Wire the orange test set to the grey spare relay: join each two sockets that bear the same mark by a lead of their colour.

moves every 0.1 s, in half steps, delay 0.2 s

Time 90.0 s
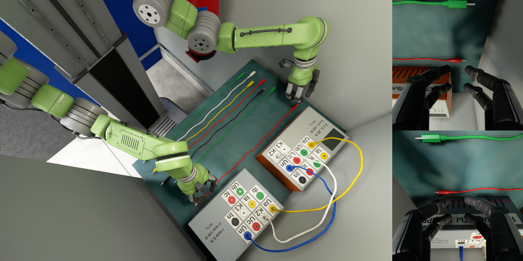C572 R495666248526592470574500567023t518480646i518520646m482520647r482481647e409623300 L590666333526592471574500567023t518520646i518480647m482481646r482520647e499622371

R510556487526500523500 L510556484526500523500
R508548491526500523500 L508550488526500523500
R503538495524500520500 L502538493521500519500
R499524498513500510500 L499522498513500510500
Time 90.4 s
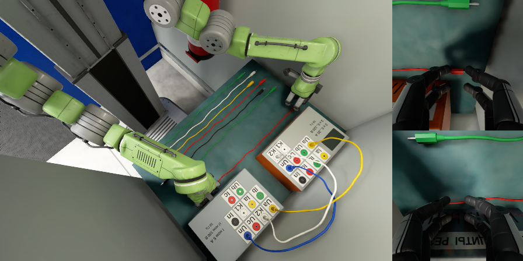C572 R497677246512598487574500567023t518480646i518520646m482520647r482481647e420621293 L591678330511598487574500567023t518520646i518480647m482481646r482520647e509616365

R496514501 L496512501
R494506502500500500500 L493504503
R494502505 L492502506
R490502510 L489502512
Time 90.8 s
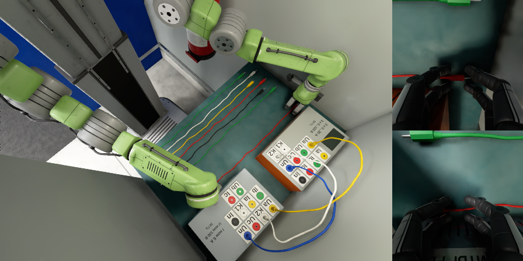C572 R498682246505600495574500567023t518480646i518519646m482520647r482481647e427618288 L592682330505600495574500567023t518520646i518481647m482481646r482520647e516611360

R484502515 L484502515i500498500
R478502523i500501501 L476502525
R471502531t500499501 L467502532
R467502535 L464502535i500498501
